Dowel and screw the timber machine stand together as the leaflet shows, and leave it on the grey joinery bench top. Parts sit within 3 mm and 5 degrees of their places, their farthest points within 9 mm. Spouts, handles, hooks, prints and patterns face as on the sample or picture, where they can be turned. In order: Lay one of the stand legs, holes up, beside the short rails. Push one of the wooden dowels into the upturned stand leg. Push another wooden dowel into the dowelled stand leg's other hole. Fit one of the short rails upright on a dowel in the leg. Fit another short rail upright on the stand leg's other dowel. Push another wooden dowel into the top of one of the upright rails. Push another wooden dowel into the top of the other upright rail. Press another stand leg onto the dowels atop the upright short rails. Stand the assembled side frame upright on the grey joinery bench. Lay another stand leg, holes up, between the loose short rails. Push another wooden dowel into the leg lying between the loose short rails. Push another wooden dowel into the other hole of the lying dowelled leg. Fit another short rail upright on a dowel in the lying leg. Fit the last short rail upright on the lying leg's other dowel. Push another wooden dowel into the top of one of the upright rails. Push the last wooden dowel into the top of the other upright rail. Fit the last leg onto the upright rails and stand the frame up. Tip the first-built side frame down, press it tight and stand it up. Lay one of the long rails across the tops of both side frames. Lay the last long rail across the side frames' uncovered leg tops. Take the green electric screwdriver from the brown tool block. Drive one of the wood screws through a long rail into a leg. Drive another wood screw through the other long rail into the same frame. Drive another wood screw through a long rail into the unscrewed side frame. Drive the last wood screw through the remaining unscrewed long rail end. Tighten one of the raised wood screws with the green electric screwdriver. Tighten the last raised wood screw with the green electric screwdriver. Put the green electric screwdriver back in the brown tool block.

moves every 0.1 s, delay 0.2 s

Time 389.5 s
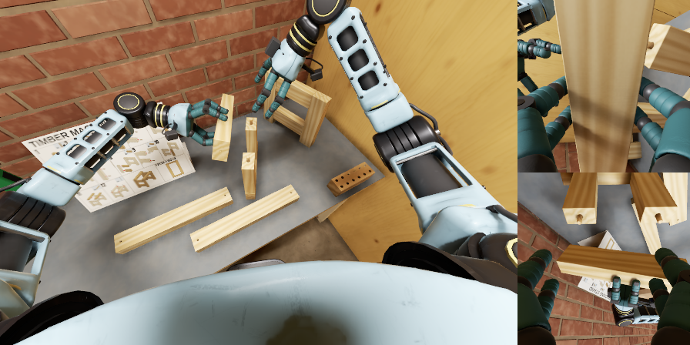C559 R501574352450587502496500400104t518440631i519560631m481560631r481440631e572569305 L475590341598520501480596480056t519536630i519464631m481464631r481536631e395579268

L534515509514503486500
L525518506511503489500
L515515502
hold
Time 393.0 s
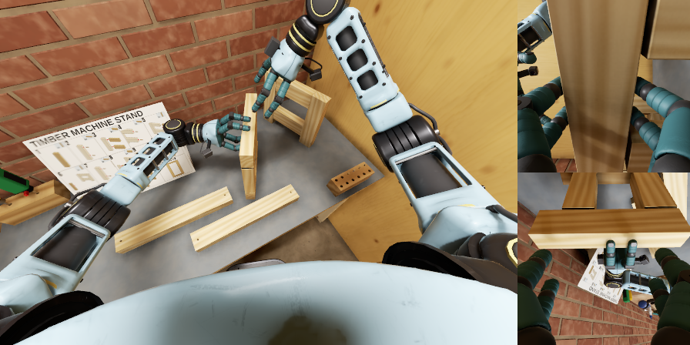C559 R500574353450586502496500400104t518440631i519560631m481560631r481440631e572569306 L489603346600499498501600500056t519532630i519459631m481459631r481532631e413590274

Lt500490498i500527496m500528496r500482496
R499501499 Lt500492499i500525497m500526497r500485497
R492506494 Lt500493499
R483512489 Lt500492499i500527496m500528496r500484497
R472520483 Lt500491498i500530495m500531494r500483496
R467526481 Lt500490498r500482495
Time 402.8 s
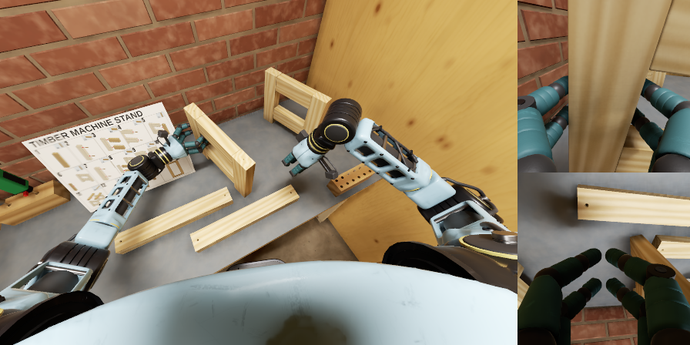C559 R525614322476596514419488443003t519490632i519510631m481510631r481490632e599588276 L443622364570501571571500430056t518537630i519464631m481460631r481532630e404601251

Li499536489m499544486r499463487
L500498498i499536489m499544486r499463487
Li499536489m499544486r499463487
L502497496i499536489m499544486r499463487
L506496493i498536489m499544486r499463487
L510496490497499498500i498536489m499544486r499463487
L511496488498499499500t501472493i498536489m498544486r498463487
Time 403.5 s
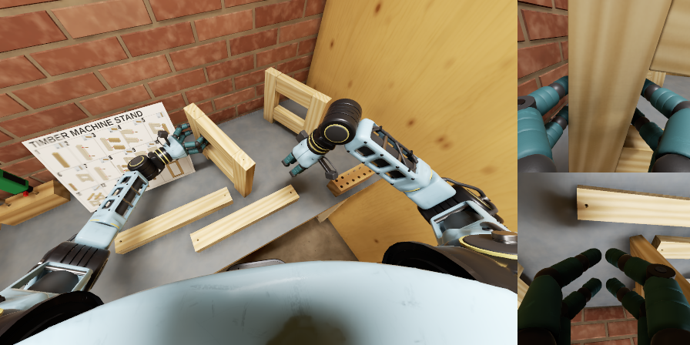C559 R525614321476596514419488443003t519490632i519510631m481510631r481490632e599588276 L443622364570501571571500430056t518537630i519464631m481460631r481532631e404601250

L511496488i498536489m498544486r498463487
L510497489i498536489m498544486r498463486
L507498493i498536489m498544486r498463486
L503501496i498536489m498544486r498463486
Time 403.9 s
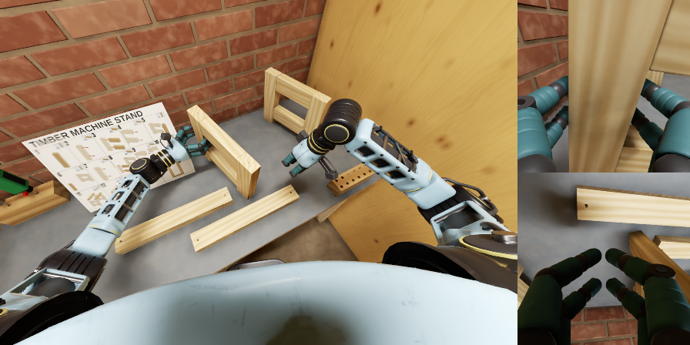C559 R525614321476596514419488443003t519490632i519510631m481510631r481490632e599588276 L447622360569502572572502431056t518537630i519464631m481460631r481532631e403602246

L500504500i498536489m498544486r498463487
L497506501i498536489m498544486r498463487
L496507502i498536489m498544486r498463486
L495508503i498536489m498543486r498463486
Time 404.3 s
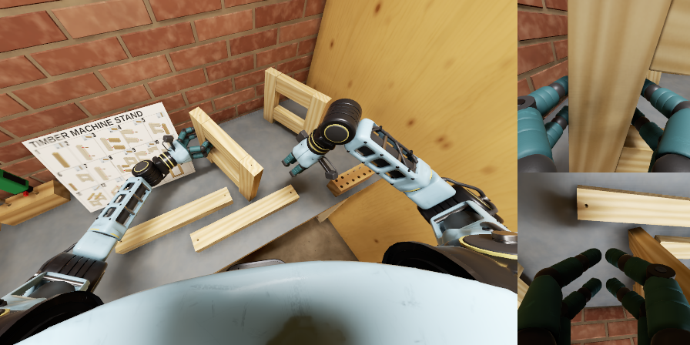C559 R525614322476596514419488443003t519490632i519510631m481510631r481490632e599588276 L448623360569502572572501431056t518537630i519464631m481460631r481532631e404603246

L495509503i498535489m498543487r498464487
L495510504i498535489m498542487r498464487
L495510504500500500500i498535489m498541487r498464487
L495510504i498536490m498541488r498464487
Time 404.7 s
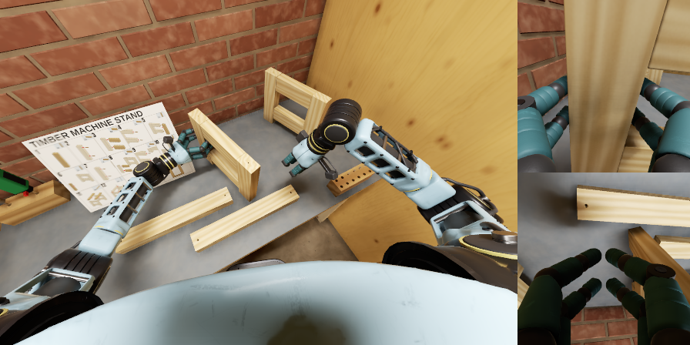C559 R525614322476596514419488443003t519490632i519510631m481510631r481490632e599588276 L446626361569501572572499431056t519536630i519464631m481460631r481533631e406603248

L495510503t500475494i498536490m498540488r498464488
L495510503t500476494i498535490m498539489r498466488
L496508502503500504500t500488498i499519497m499521497r499482496
L498505501t500501500i500501500m500499500r500499500
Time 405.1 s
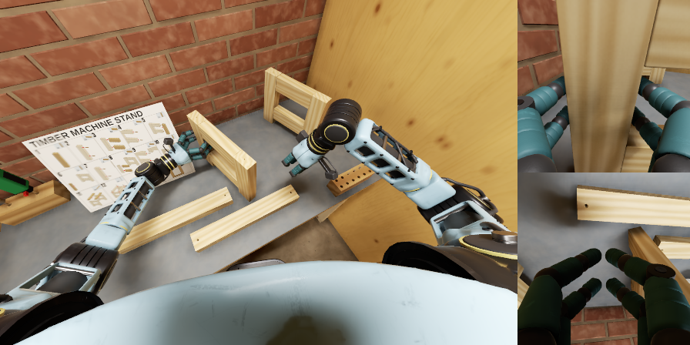C559 R525614322476596514419488443003t519490632i519510631m481510631r481490632e599588276 L444631363569501572572498431056t519534630i519462631m481461631r481533631e409603252

Lt500503500i500498500m500497500r500501500
Lt500505500i500497500m500495500r500503500
Lt499511500i500491500m500489500r500511500
Lt499512501i500490500m500491500r500514500
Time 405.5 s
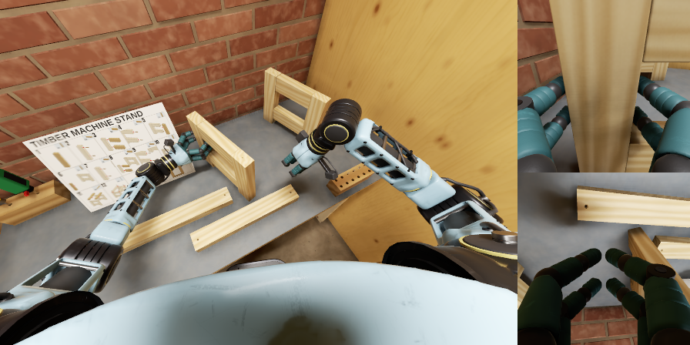C559 R525614322476596514419488443003t519490632i519510631m481510631r481490632e599588277 L443632364570502572572502430061t520537630i519459631m481459631r481536631e410603254

Lt499508501i500494500m500496500
Lr500505500
Lr500501500
Lr500499500
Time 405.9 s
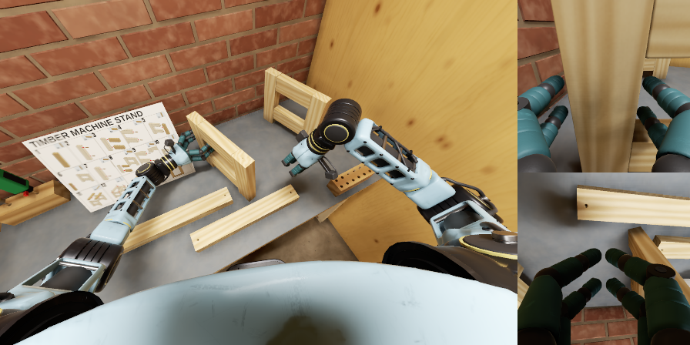C559 R525614322476596514419488443003t519490632i519510631m481510631r481490632e599588276 L443633364569502572572502431081t519548631i519451631m481451631r481549631e410603253

L500499499
hold
Lr500499500
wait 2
L492499490
L483499482
L477498475
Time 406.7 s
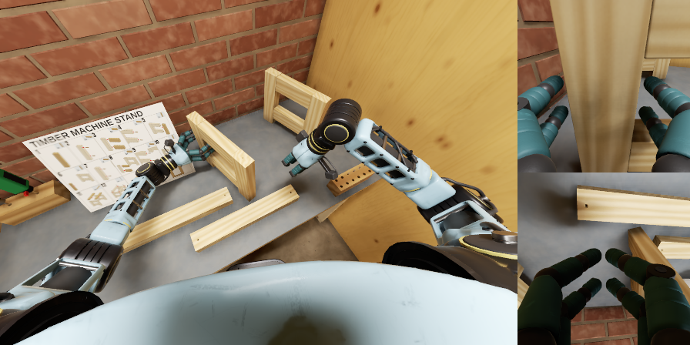C559 R525614322476596514419488443003t519490632i519510631m481510631r481490632e599588276 L443633364569502572572502431081t519548631i519452631m481452631r481548631e409603253

L478498476e483499479
L486498483
hold
L499499497
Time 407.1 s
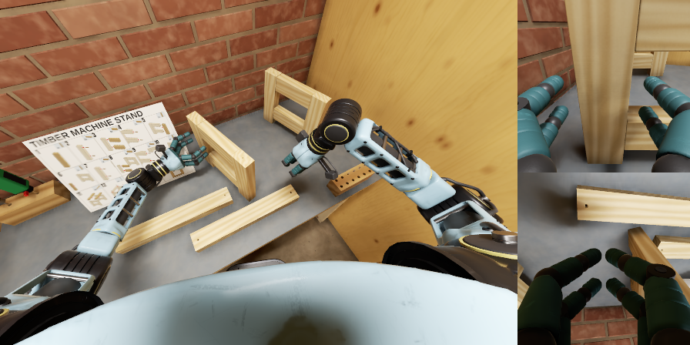C559 R525614322476596514419488443003t519490632i519509631m481510631r481490632e599588276 L436632357569502572572502431080t519548631i519452631m481452631r481548631e405603247

hold
hold
R499485499497504498500e494495513 L499492490500499499500
R497471500494508496500e489485527 L498484480499498498500
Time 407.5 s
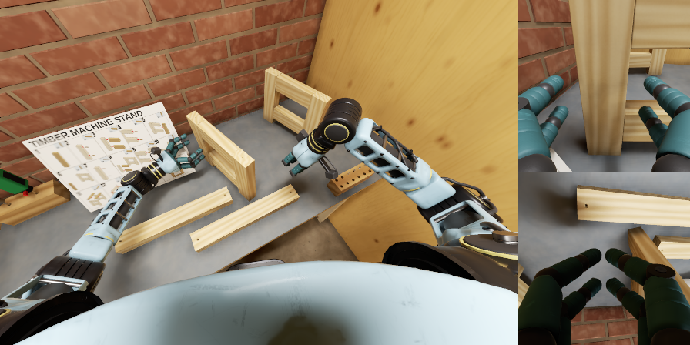C559 R525614322476596514419488443003t519490632i519509631m481510631r481490632e599588276 L435632355569502572572502431080t519548631i519452631m481452631r481548631e403603245

R492455503490512493500e480473544 L495475467497497497500e485498458
R486448505488515491500e473462553 L492469458497497497500e480492449
R478443508488517490500e464454556 L489465452497497499500e475484444
R471443510489518490500e458448552 L488464450497497502500e474477444
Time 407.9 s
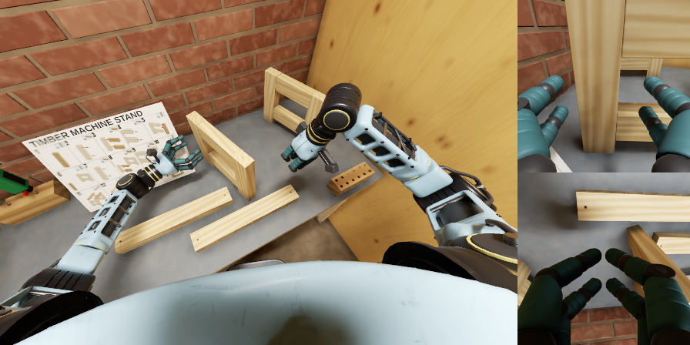C559 R524606322481598510414488450003t519490632i519509631m481510631r481490632e596584284 L434628350568502573573500432080t519548631i519452631m481452631r481548631e400602237

R463446513492519491500e454443546 L489465449497498504500e478473446
R457449514494520492500e452439537 L490468451498499505500
R451455515496520493500e449439528 L494473458499500505500
R446460516498521495500e447438519 L497480468e493483478
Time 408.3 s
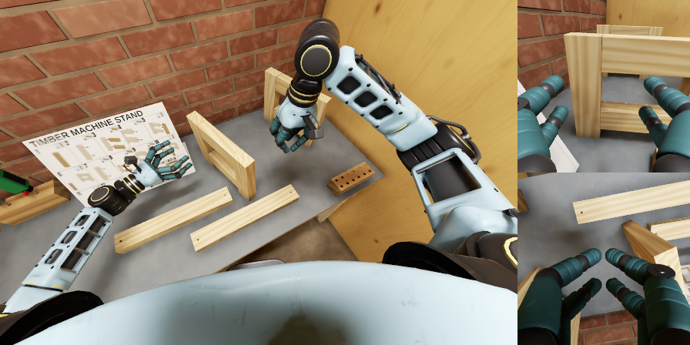C559 R513585326495600498404494474003t519490632i519509631m481510631r481490632e578561306 L429615331564508576577498436080t519548631i519452631m481452631r481548631e389592212

R442468517501521497500e446441510 L499488480e497488483
R440476518503522499500e446445502 Le500495492
R438485519505522501500e446452495
R440494519506520502500e444465491
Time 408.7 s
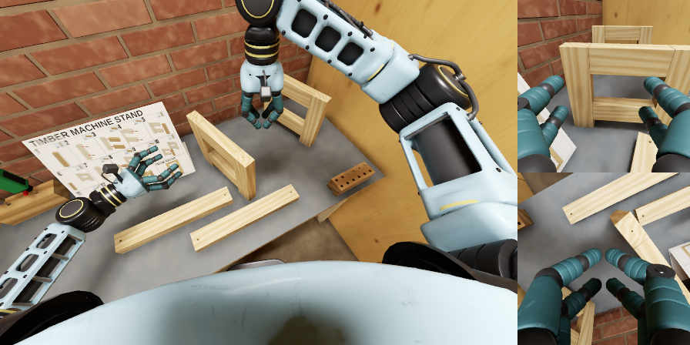C559 R494571332502600495400502499003t519490632i519509631m481510631r481490632e559540311 L428608321564511576577500436080t519548631i519452631m481452631r481548631e387586204

R449501516505514502500e448482490
R461506512e457496491 L501499499500500501500
R477506507e474501494
hold
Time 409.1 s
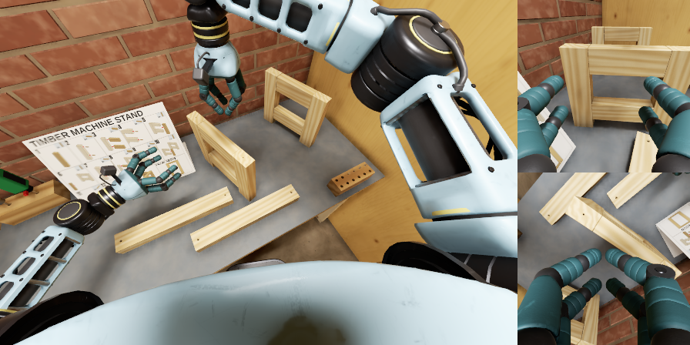C559 R476569338501600499402502520003t519490632i519509631m481510631r481490632e544531308 L428608321564510576577500436080t519548631i519452631m481452631r481548631e388586204

hold
hold
R501500499
L501499499
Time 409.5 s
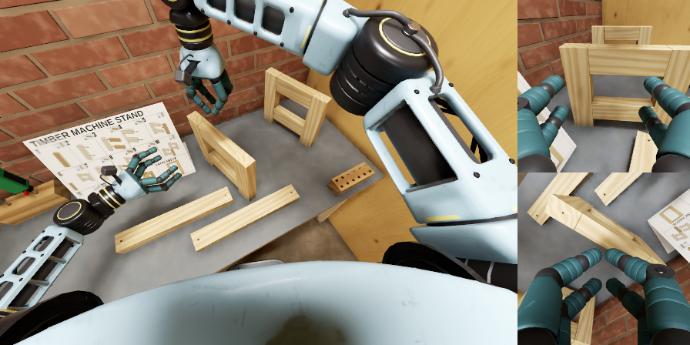C559 R470571340500600500402500521003t519490632i519509631m481510631r481490632e538532307 L428609321564511576577501436080t519548631i519452631m481452631r481548631e388586204

R501497499 L501496499
R501490499e499491500 L501489499e500492501
R502482499e499483500 L501482499e501484501
R502474499e499475500 L501474499e501477501
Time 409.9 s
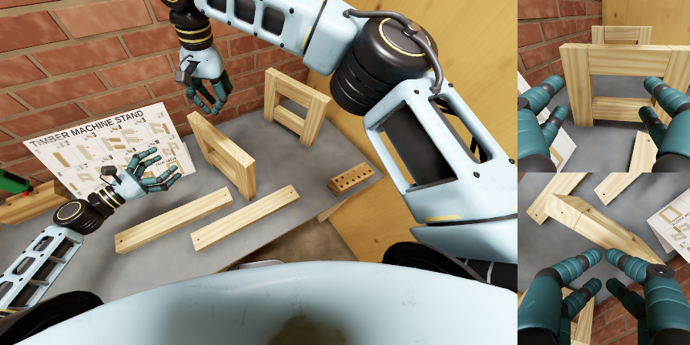C559 R470571340500600500402500521003t519490632i519509631m481510631r481490632e538531307 L428608321564511576577501436080t519548631i519452631m481452631r481548631e387585204

R502469498e498472499 L501469499e499472501
R501467498e497471499 L501466499e497470501
R501469498e498472499 L501469499e498472501
R501473499e498474499 L501472499e499474501
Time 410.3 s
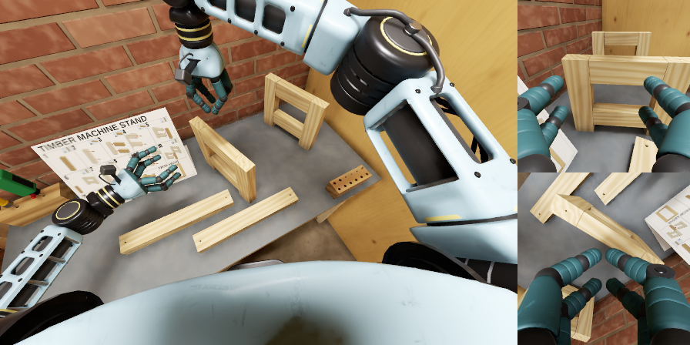C559 R470570340500600500402500521003t519490632i519509631m481510631r481490632e537530307 L428607321564511576577501436080t519548631i519452631m481452631r481548631e387584204

R502476499e499476500 L502475499e501476501
R502474499e499475500 L502474499e500475501
R502474499e499475500 L502474499e500475501
R502474499e499475500 L501474499e500475501
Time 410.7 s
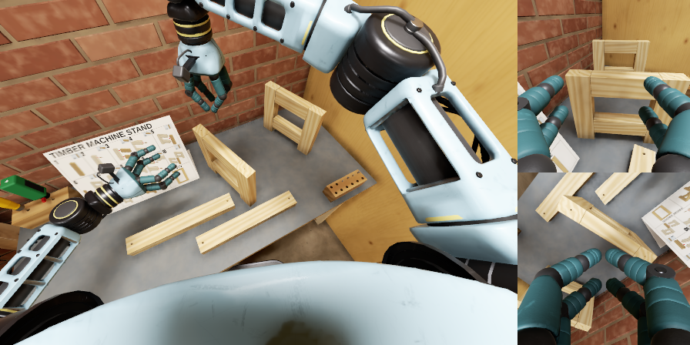C559 R470569340500600500402500521003t519490632i519509631m481510631r481490632e537530307 L428607321564511576577501436080t519548631i519452631m481452631r481548631e387584204

R501475499e499475500 L501474499e500475501
R501474499e499474500 L501474499e500475501
R501474499e499474500 L501473499e500475501
R502475498e500475500 L501475499e501476501
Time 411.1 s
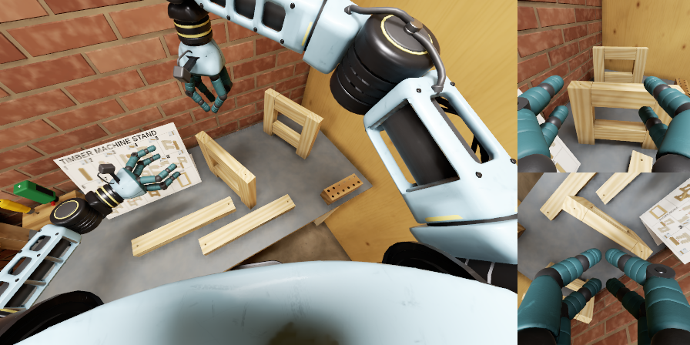C559 R470569340500600500402500521003t519490632i519509631m481510631r481490632e537530307 L428607321564511576577501436080t519548631i519452631m481452631r481548631e387584204

R502480498e500477501 L501479499e502478502
R502487499 L501487499e502485502
hold
R501498499
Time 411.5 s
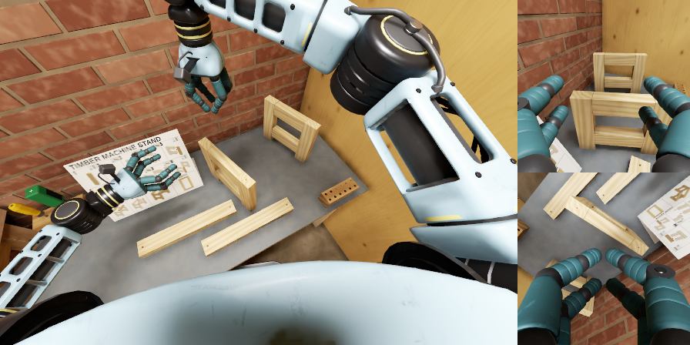C559 R470571340500600500402500521003t519490632i519509631m481510631r481490632e538531307 L428608321564511576577501436080t519548631i519452631m481452631r481548631e388586204

hold
hold
hold
hold
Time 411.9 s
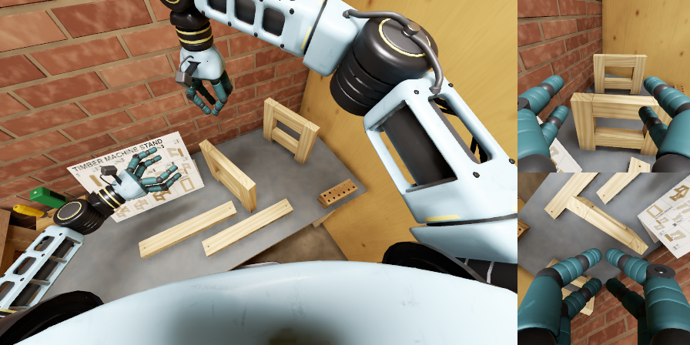C559 R470571340500600500402500521003t519490632i519509631m481510631r481490632e538532307 L428609321564511576577501436080t519548631i519452631m481452631r481548631e388586204

B502498497
B510493490
B520485479
L504500503 B531477469
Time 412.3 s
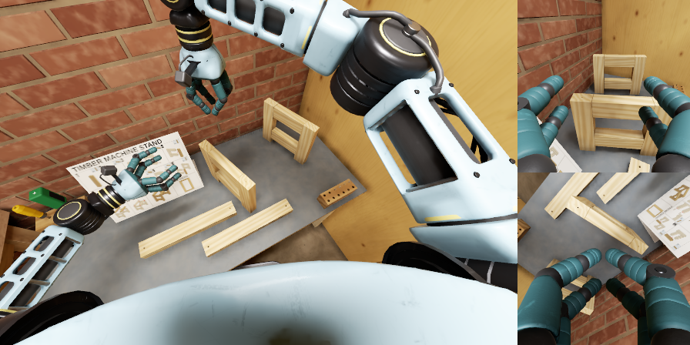C559 R470571340500600501402500521003t519490632i519509631m481510631r481490632e539532309 L428608322564510576577501436080t519548631i519452631m481452631r481548631e389587206

B539470460
B545465453
B548461448
B550460447
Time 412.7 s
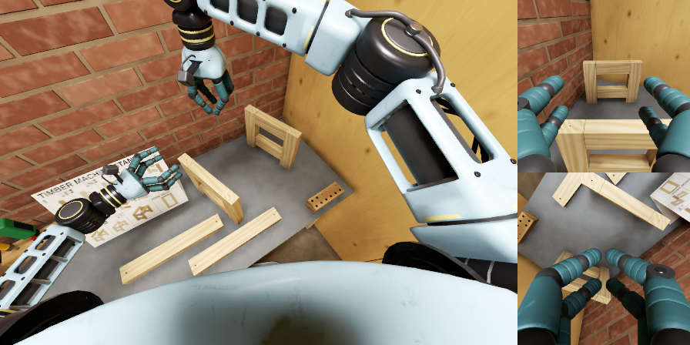C559 R471571341500600500402500521003t519490632i519509631m481510631r481490632e539532308 L429609321564511576576501436080t519548631i519452631m481452631r481548631e389586205

B549461448
B545464451
B539468457
B532475466
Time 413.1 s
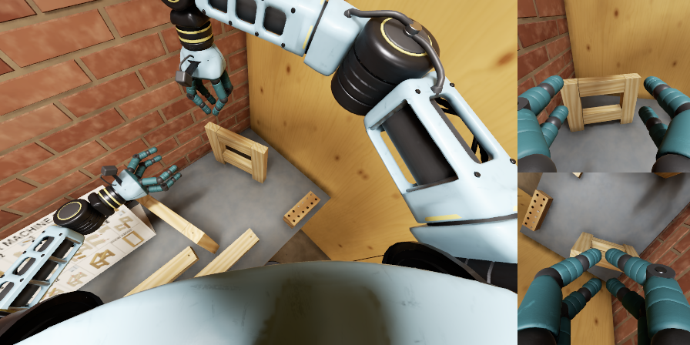C559 R470571339500600500402500521003t519490632i519509631m481510631r481490632e538531306 L428609320564511576577501436080t519548631i519452631m481452631r481548631e388586203

L500498496 B523482476
B513490486
hold
hold
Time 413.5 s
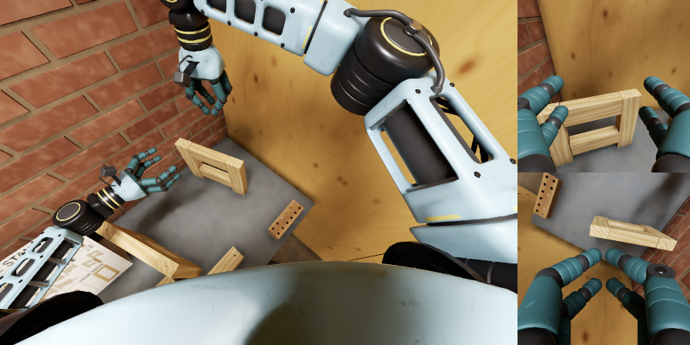C560 R469571339500600500402500521003t519490632i519509631m481510631r481490632e537531305 L428608320564511576577501436080t519548631i519452631m481452631r481548631e387586201

hold
hold
hold
hold
